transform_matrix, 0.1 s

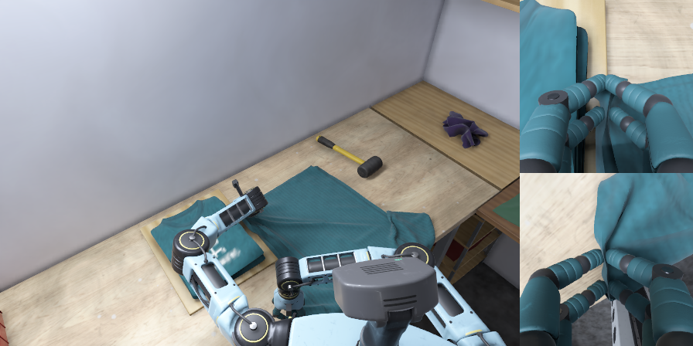R 269 195 929, 0 0 -100, 16 -99 0, 0, tips 18 -9 129, 19 7 129, -19 8 129, -19 -6 129. L 629 432 944, 46 40 -79, 69 -72 4, 0, tips 19 4 131, 19 -5 132, -19 -8 130, -19 10 130. Base. Camera -261 120 2049, 69 17 -71, 20 -98 -5
right matrix: 0.988 0.156 0.000 0.269 0.156 -0.988 -0.003 0.195 -0.001 0.003 -1.000 0.929; gripper: 0.000; thumb: 0.018 -0.009 0.129; index: 0.019 0.007 0.129; middle: -0.019 0.008 0.129; ring: -0.019 -0.006 0.129
left matrix: 0.554 0.691 0.465 0.629 0.562 -0.722 0.404 0.432 0.614 0.038 -0.788 0.944; gripper: 0.000; thumb: 0.019 0.004 0.131; index: 0.019 -0.005 0.132; middle: -0.019 -0.008 0.130; ring: -0.019 0.010 0.130
base: 0.000 0.000 0.000

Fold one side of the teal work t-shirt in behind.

right matrix: 0.988 0.155 0.000 0.268 0.155 -0.988 -0.002 0.194 0.000 0.002 -1.000 0.929; thumb: 0.018 0.009 0.118; index: 0.019 -0.021 0.110; middle: -0.019 -0.021 0.109; ring: -0.019 0.022 0.109
left matrix: 0.553 0.691 0.465 0.629 0.562 -0.722 0.404 0.431 0.615 0.037 -0.788 0.945; thumb: 0.019 -0.021 0.115; index: 0.019 0.031 0.105; middle: -0.019 0.024 0.108; ring: -0.019 -0.022 0.108
base: -0.004 0.003 0.000
